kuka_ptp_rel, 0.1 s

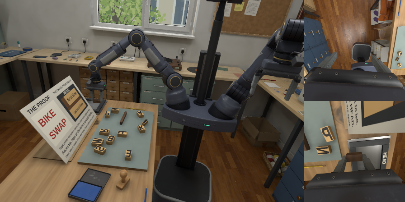R joints 61 26 -13 83 0 53 -85, 207 -664 93, 0 1 -100, 21 -98 -1, 49. L joints -16 15 0 69 -19 101 13, 443 219 415, 0 0 -100, 0 -100 0, 110. Torso joints 573. Base. Camera 1176 -52 667, -87 -21 -45, -28 96 8

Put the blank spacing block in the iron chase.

R: PTP_REL {A1 0.99, A2 3.41, A3 0.22, A4 -6.46, A5 0.53, A6 2.98, A7 -0.55}
R: GRIP(45.9)
